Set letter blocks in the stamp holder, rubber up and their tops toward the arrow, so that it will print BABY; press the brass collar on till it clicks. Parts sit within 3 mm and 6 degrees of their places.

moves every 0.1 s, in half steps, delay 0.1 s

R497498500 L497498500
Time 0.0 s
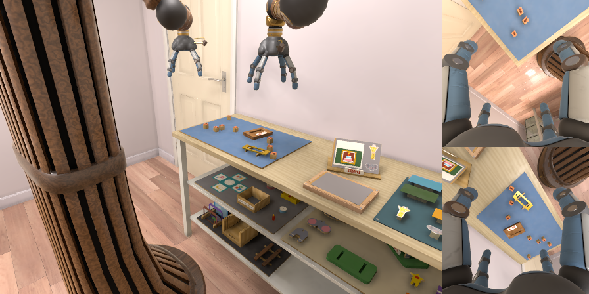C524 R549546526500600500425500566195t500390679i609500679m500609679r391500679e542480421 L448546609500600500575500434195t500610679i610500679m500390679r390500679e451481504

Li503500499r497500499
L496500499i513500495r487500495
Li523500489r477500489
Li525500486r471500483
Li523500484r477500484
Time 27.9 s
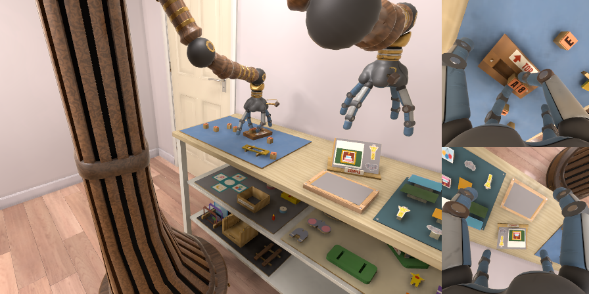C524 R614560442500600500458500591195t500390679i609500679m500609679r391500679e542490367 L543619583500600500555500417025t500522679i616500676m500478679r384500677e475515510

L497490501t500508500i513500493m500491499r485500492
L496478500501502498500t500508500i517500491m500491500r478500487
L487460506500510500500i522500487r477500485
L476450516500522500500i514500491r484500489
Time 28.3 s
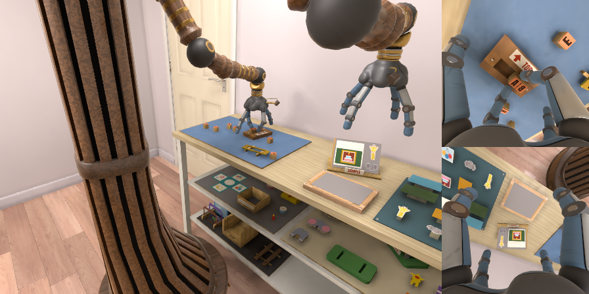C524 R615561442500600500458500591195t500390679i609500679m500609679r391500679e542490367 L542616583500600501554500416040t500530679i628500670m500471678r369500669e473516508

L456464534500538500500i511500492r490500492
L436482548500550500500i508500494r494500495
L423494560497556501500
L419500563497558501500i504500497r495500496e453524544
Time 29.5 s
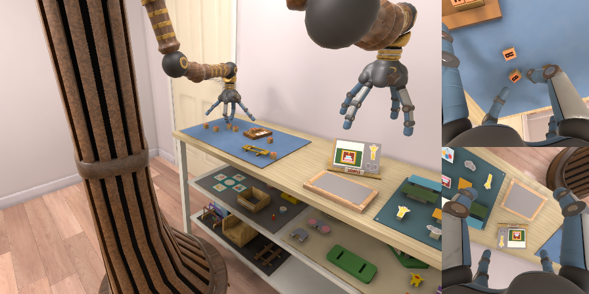C524 R614560442500600500458500591195t500390679i609500679m500609679r391500679e542490367 L508615610500600500460500409043t500531678i646500658m500469679r354500658e447527526

hold
hold
L499506502t500498500m500502500
L500514504500502500500t500496500m500505500
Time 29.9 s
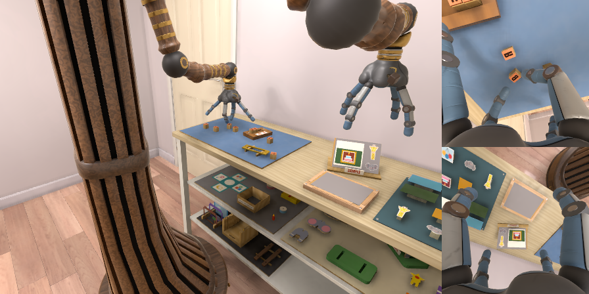C524 R615560442500600500458500591195t500390679i609500679m500609679r391500679e542490367 L508615610500600500459500409043t500531678i646500658m500469679r354500658e448527527

L501524503
L500532500t500496500m500505500
L499528502t500496501m500505500
L497518501m500505500
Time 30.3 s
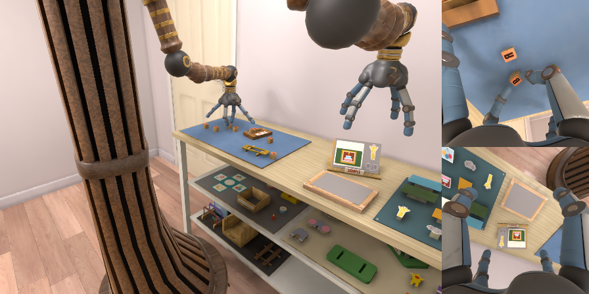C524 R615561442500600500458500591195t500390679i609500679m500609679r391500679e542490367 L508621610500600500458500409033t500527678i646500658m500474679r354500658e451526527

L496508499501502498500t500496500m500505500
Lt500494500m500505500
L498496499500500500500t500494500m500505500
L501492498500496500500t500499500m500501500
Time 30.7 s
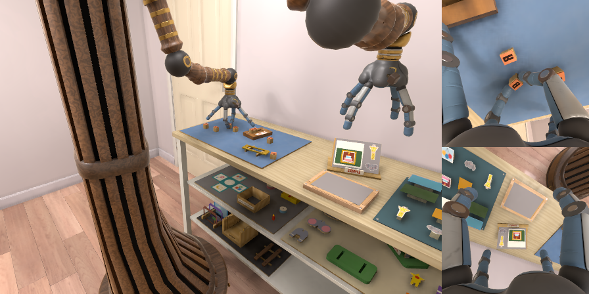C524 R614560442500600500458500591195t500390679i609500679m500609679r391500679e542490367 L508622610500600500457500410024t500522679i646500658m500478679r354500658e450527527

L514476491500484500500t500496497i499500501m500508495r502500502
L529456481500470500500t500492494i495500504m500515491r508500506e530492479
L551440468500458500500t500488493i492500507m500519489
L569436456500450500500i492500507m500517491r508500506
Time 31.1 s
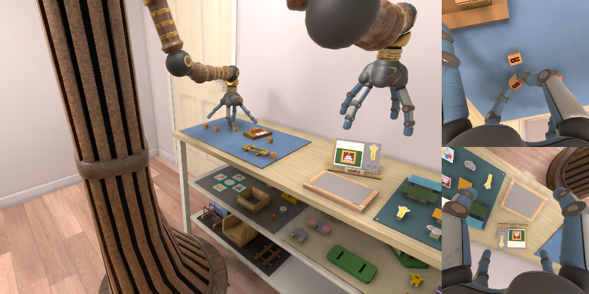C524 R614560442500600500458500591195t500390679i609500679m500609679r391500679e542490367 L514616608500600500473500404021t500521679i643500660m500480678r359500661e454525523

L580450450500446500500i492500506r508500506
L583472449500444500500i492500506r508500505
L582490450497444501500i492500505r508500505
L581502452498446499500i492500505r508500505e582456472
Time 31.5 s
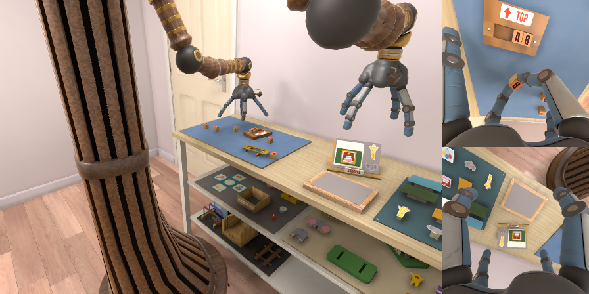C524 R615561442500600500458500591195t500390679i609500679m500609679r391500679e542490367 L532607597500600500514500401021t500521678i634500668m500481678r368500668e469519515

L573514456500448500500i493500504r508500505
L560520461500454500500i492500504r508500504
L537516476500468500500i493500504r508500504
L515510489503482499500i493500504r507500504
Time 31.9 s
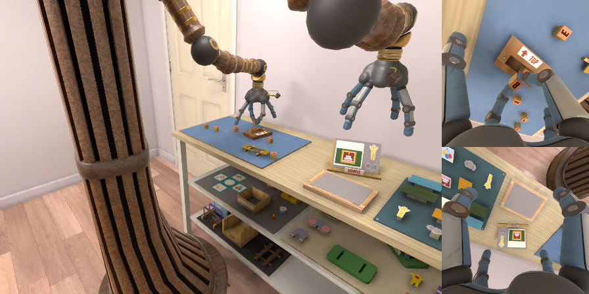C524 R615561442500600500458500591195t500390679i609500679m500609679r391500679e542490367 L547610588500600499549499413021t500521678i624500673m500481678r378500673e481512512

L503504497501492498500i494500503
L498500499
hold
Li498500501r502500501
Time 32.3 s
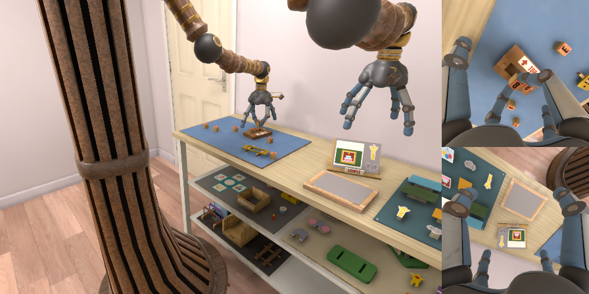C524 R614560442500600500458500591195t500390679i609500679m500609679r391500679e542490367 L549611587500600500554500416021t500521678i617500677m500481678r383500677e482511512

hold
hold
L496500500500502500500
L495504502
L495508502
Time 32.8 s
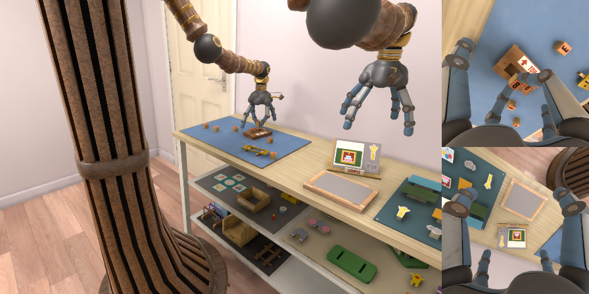C524 R615560442500600500458500591195t500390679i609500679m500609679r391500679e542490367 L548612587500600500553500415021t500521678i616500677m500481678r384500677e481512512

L496514500
L498520499
L498522499
L496522499
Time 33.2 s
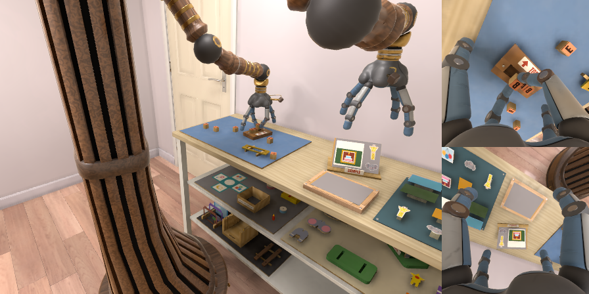C524 R615560442500600500458500591195t500390679i609500679m500609679r391500679e542490367 L548615587500600500554500416021t500521678i616500677m500481678r384500677e481512513

L494518500
L492516499
L494510500
L496504500
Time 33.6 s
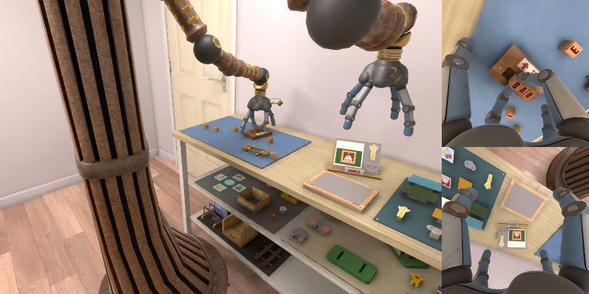C524 R615560442500600500458500591195t500390679i609500679m500609679r391500679e542490367 L548620586500600500554500416020t500521678i616500677m500481678r384500677e481512515

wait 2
Lt500494497m500508496
L498498499t500501500m500501500
Lm500499500
Lt500502500m500499500
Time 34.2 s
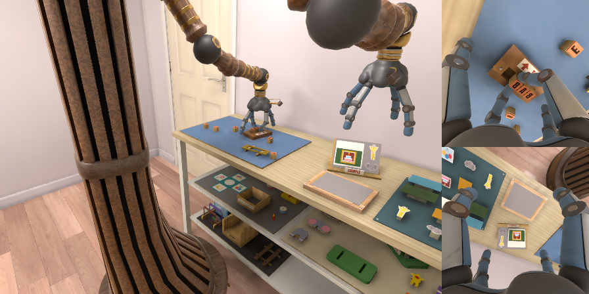C524 R615560442500600500458500591195t500390679i609500679m500609679r391500679e542490367 L548620586500600500553500416023t500522679i616500677m500480679r384500677e481512515

Lt500502500m500498500
L497498501t500503500m500497500
L497490501t500508500i512500493m500490500r487500493
L496478499500502500500i517500491r481500489
L497460486500508500500i517500490r480500488
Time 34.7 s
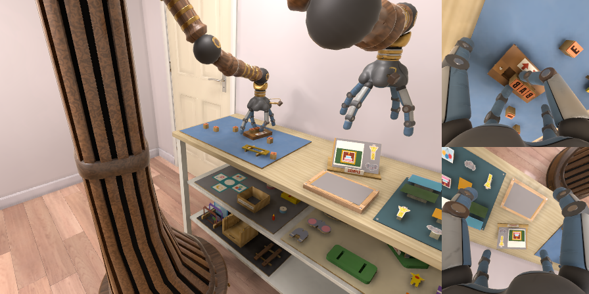C524 R615560442500600500458500591195t500390679i609500679m500609679r391500679e542490367 L548618586500600500553500415035t500528679i621500675m500474679r379500675e480512513

L499450470500514500500i516500489r482500488
L502462441500524500500i513500490r487500491e479506460
L504482413500534500500i512500491r491500493e468510455
L505494394499538502500
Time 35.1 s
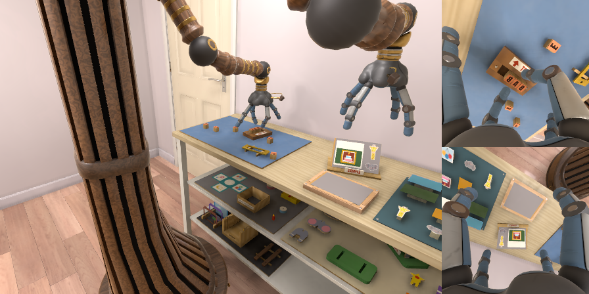C524 R614560442500600500458500591195t500390679i609500679m500609679r391500679e542490367 L548610577501600500540500409043t500531679i641500662m500469679r357500660e473515504

L505498388499538502500i503500497r497500497
L506500386499538502500
L507500384497540501500i502500498
L506502386498538499500i503500497r497500497e467504470
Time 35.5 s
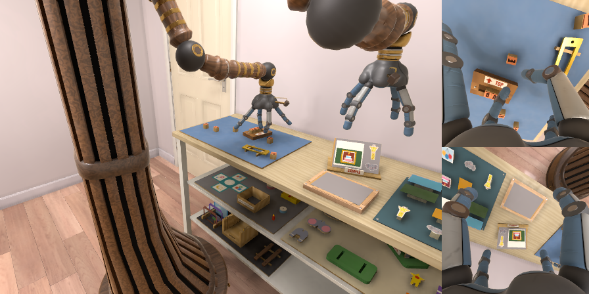C524 R614560442500600500458500591195t500390679i609500679m500609679r391500679e542490367 L550610552500600501512501401043t500531679i642500661m500469679r356500660e462518496

L507506384498538499500i503500497e473502470
L505510384499538502500i505500496e479500477
L505514388499538502500i503500497e486498482
L505518401498536499500e493496484
